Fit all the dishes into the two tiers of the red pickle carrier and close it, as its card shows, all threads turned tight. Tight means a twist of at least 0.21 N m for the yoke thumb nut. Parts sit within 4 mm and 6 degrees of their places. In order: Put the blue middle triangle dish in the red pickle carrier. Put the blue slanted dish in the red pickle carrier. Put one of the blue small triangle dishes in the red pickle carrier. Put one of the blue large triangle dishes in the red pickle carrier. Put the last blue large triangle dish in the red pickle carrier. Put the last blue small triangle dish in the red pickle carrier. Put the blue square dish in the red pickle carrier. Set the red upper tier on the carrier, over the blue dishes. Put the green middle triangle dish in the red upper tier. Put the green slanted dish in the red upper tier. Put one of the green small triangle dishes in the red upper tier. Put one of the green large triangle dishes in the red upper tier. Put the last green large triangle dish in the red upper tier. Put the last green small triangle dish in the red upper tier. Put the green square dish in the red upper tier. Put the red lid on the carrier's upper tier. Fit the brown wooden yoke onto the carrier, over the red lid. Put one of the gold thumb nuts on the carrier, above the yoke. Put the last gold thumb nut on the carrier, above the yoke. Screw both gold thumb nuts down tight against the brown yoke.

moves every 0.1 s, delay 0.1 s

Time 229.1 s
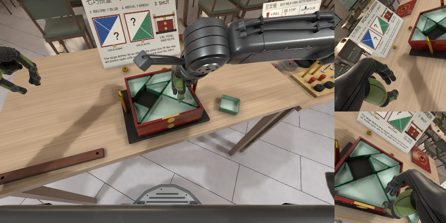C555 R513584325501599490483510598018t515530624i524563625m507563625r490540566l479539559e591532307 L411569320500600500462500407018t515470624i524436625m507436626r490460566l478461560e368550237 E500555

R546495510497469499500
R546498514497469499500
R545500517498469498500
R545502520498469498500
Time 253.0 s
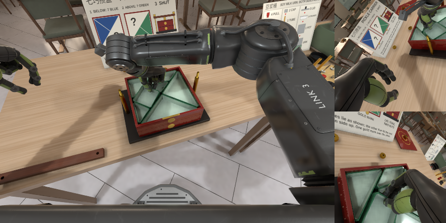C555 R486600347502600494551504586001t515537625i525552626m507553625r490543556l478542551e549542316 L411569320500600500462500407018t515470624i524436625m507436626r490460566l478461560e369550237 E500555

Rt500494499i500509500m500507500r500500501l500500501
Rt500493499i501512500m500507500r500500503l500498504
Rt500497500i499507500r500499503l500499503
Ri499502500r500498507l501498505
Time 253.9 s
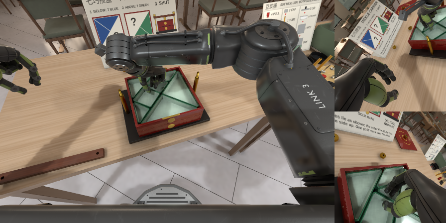C555 R486600347502600494551504586016t515531625i523562625m507562625r490540565l478540558e549542315 L411569320500600500462500407018t515470624i524436625m507436626r490460566l478461560e369550237 E500555

R502495498l501500501
R504484498500499500500
R508473497501498500500
R517466495501496500500e518473497
R527465492500493500500e530468495
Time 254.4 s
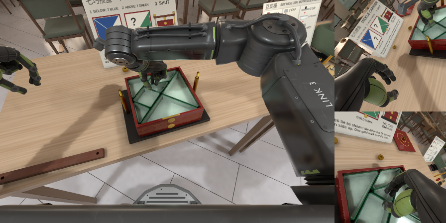C555 R488594347502600495549504587016t515531625i523562625m507562625r490541566l479540559e551539315 L411569320500600500462500407018t515470624i524436625m507436626r490460566l478461560e369550237 E500555

R537467489500490501500e544474493
R544473487500489501500e552483491
R549478487500488500500e557488487
R550483487500487500500
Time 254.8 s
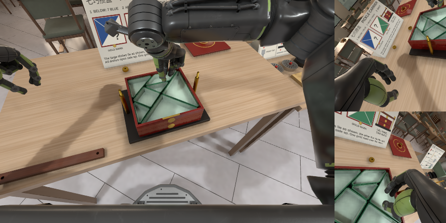C555 R503580343502600496537503593016t515532625i523562625m507562625r490541566l479540559e570528312 L411569320500600500462500407018t515470624i524436625m507436626r490460566l478461560e369550237 E500555

R551486486500487500500
R551488485500487500500
R551490485500487501500
R552491485500487501500
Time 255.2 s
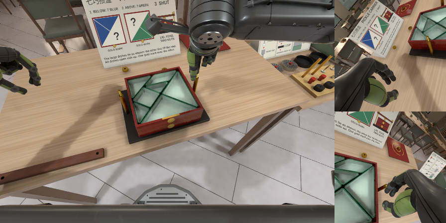C555 R524574337502600497518502598016t515532625i523562625m507562625r490541566l479540559e596527303 L411569320500600500462500407018t515470624i524436625m507436626r490460566l478461560e368550236 E500555

R552493485500488501500
R553494485500488501500
R553495486500488500500
R552496486500488500500
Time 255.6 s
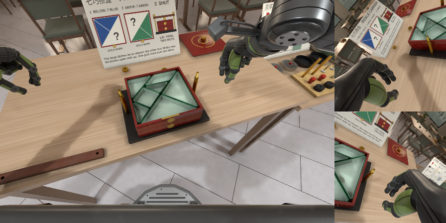C555 R547571332501600499499501600016t515532625i523562625m507562625r490541566l479540559e620534283 L411569320500600500462500407018t515470624i524436625m507436626r490460566l478461560e368550237 E500555

R552497486500487501500
R553497486500488501500
R552498486500489501500
R549498487500489501500
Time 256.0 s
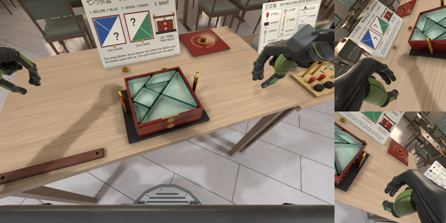C555 R570570326500600500480500598016t515532625i523562625m507562625r490541566l479540559e633543257 L411569320500600500462500407018t515470624i524436625m507436626r490460566l478461560e368550237 E500555

R542499489500490500500
R536499491500492500500
R527500494500494500500
R518500496500496500500
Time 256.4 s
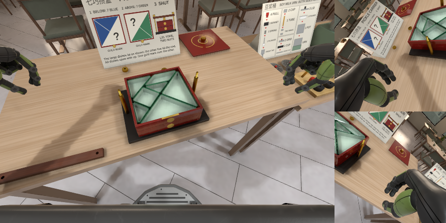C555 R589569321499600500467499594016t515532625i523562625m507562625r490541566l479540559e636549239 L410569320500600500462500407018t515470624i524436625m507436626r490460566l478461560e368550237 E500555

R509500498
hold
hold
hold
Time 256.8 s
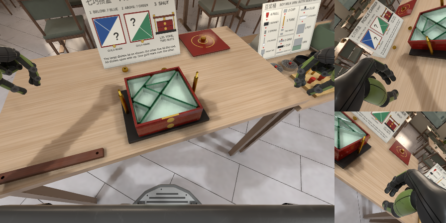C555 R594569320499600500463499593016t515532625i523562625m507562625r490541566l479540559e636550235 L411569320500600500462500407018t515470624i524436625m507436626r490460566l478461560e368550237 E500555

hold
hold
R499500501
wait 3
B500499501
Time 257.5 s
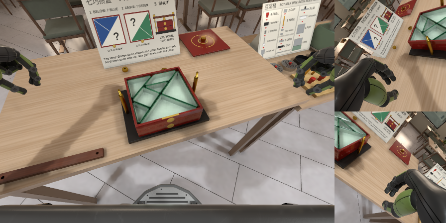C555 R594570320499600500463499593016t515532625i523562625m507562625r490541566l479540559e636550236 L411569320500600500462500407018t515470624i524436625m507436626r490460566l478461560e368550237 E500555

B501494507
B503485518
B505475529
B507466539
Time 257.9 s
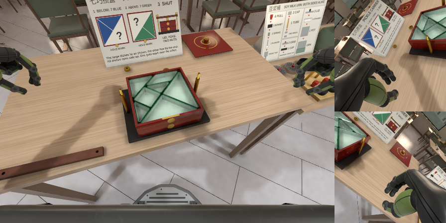C555 R594569320500600501463499593016t515532625i523562625m507562625r490541566l479540559e637550234 L411569320500600500462500407018t515470624i524436625m507436626r490460566l478461560e368550239 E500555

B509458548
B510452556
B512446563
B514441570
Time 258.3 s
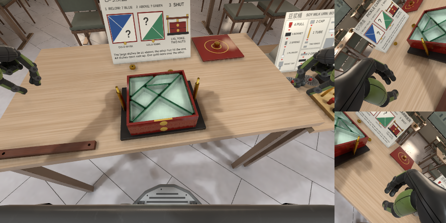C555 R594570320499600500463499593016t515532625i523562625m507562625r490541566l479540559e634550232 L411569320500600500462500407018t515470624i524436625m507436626r490460566l478461560e365550240 E500555

B514439573
B515437575
B515437575
B515438573
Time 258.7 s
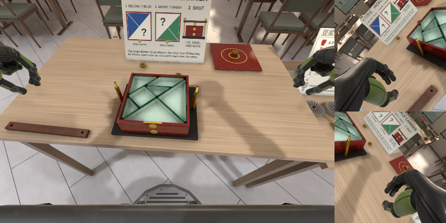C555 R594569320499600500463499593016t515532625i523562625m507562625r490541566l479540559e633550232 L410569320500600500462500407018t515470624i524436625m507436626r490460566l478461560e364550241 E500555

B514441570
B513445565
B511451558
B509457551
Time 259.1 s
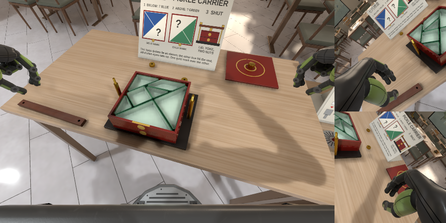C555 R593570320499600500463499593016t515532625i523562625m507562625r490541566l479540559e633550232 L410569320500600500462500407018t515470624i524436625m507436626r490460566l478461560e364550240 E500555

B507465542
B505472532
B503482521
B502491510
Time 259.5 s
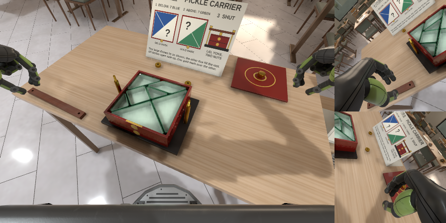C555 R593570320499600500463500593016t515532625i523562625m507562625r490541566l479540559e634550234 L410569320500600500462500407018t515470624i524436625m507436626r490460566l478461560e366550237 E500555

hold
hold
hold
hold
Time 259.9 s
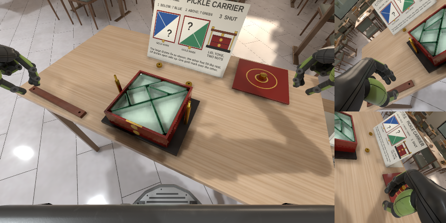C555 R593569320499600500463499593016t515532625i523562625m507562625r490541566l479540559e637550236 L410569320500600500463500407018t515470624i524436625m507436626r490460566l478461560e368550237 E500555

hold
hold
hold
hold
R501510504500501500500t500492500i500508500m500508500
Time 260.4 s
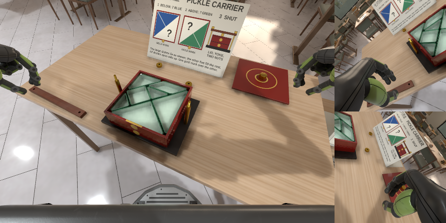C555 R594570320499600500463499593016t515532625i523562625m507562625r490541566l479540559e636550236 L411569320500600500462500407018t515470624i524436625m507436626r490460566l478461560e368550237 E500555

R503520509500502500500t500485500i500515500m500515500
R507523520500504500500
R511521532500507500500
R514518542500508500500
